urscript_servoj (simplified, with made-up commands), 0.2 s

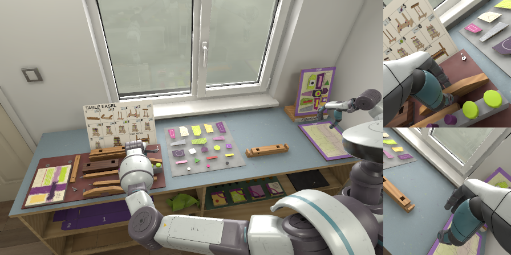R joints 11 67 26 118 66 -76 14, 576 -540 276, 0 0 -100, 100 5 0, 56, tips 21 20 153, 30 96 154, 6 97 154. L joints 76 49 -55 65 69 -48 -4, 886 472 56, 0 0 -100, -98 21 0, 14, tips 21 -41 153, 28 -75 155, 5 -76 154. Torso joints 478. Base. Camera -36 579 1112, 68 -31 -67, -39 -92 2
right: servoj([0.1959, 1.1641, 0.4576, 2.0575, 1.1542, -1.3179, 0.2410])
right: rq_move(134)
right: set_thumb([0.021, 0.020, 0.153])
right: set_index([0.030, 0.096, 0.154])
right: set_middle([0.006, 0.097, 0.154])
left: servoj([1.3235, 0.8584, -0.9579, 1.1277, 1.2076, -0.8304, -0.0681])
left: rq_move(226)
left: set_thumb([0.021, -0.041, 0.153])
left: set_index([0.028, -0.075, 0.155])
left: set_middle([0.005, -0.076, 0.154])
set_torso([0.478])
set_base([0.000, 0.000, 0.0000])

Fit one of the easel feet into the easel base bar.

right: rq_move(133)
right: set_thumb([0.021, 0.019, 0.152])
left: servoj([1.3248, 0.8602, -0.9574, 1.1314, 1.2064, -0.8330, -0.0656])
left: rq_move(255)
left: set_thumb([0.025, -0.074, 0.140])
left: set_index([0.029, -0.051, 0.145])
left: set_middle([0.006, -0.065, 0.149])
